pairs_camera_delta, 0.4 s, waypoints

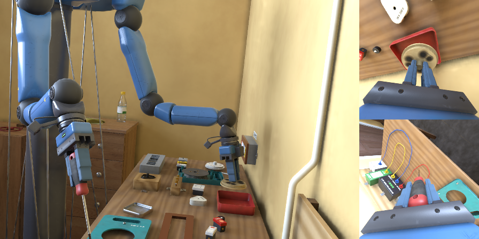R -226 135 844, 26 90 -35, -63 43 64, 33. L 203 216 1369, 13 99 -1, 57 -7 82, 17. Base. Camera 489, 9 -99 -14

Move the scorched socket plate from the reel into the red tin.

R: position x=+0 y=+0 z=+0 grip=-33 | L: position x=+3 y=+17 z=-9 rotation rx=-0.2 ry=+0.0 rz=-0.1 grip=-17 | base forward=+0 left=+0 turn_left=+0.0
